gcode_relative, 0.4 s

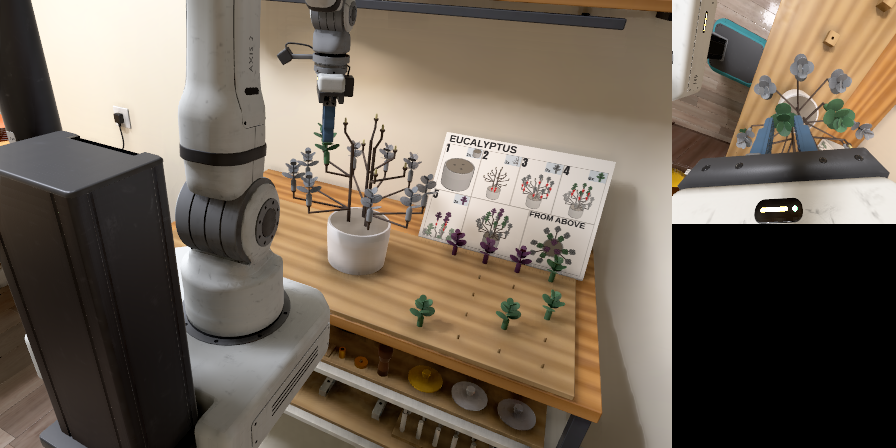R 427 39 1195, 0 0 -100, 86 51 0, 28. Base. Camera -368 -353 1466, 80 36 -48, 44 -90 5

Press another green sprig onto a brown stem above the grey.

G91 G1 X0.1 Y0.1 Z11.8 A0.0 B0.0 C0.0 S29.0
